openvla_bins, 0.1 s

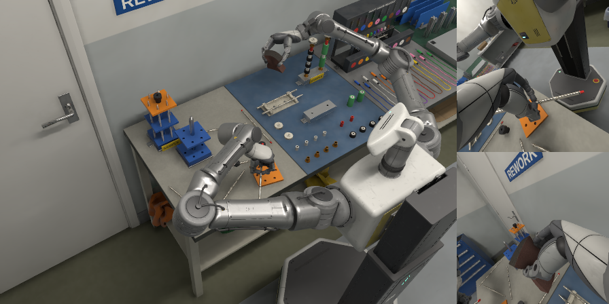R 168 -354 1621, -39 92 -5, -89 -36 28, 36, tips 13 20 135, 25 73 136, 7 71 136, -11 78 132. L 117 74 1529, -2 61 79, -100 5 -7, 0, tips 18 -44 122, 22 -60 124, 7 -48 73, -11 -45 65. Base. Camera 1362, 1 -63 -78

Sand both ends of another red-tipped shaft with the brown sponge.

128 128 128 128 128 128 51 128 128 128 128 128 128 128 128 128 128 128 128 129 112 133 131 132 135 0 128 128 128 128 129 127 128 128 128 128 128 128 128 128 128
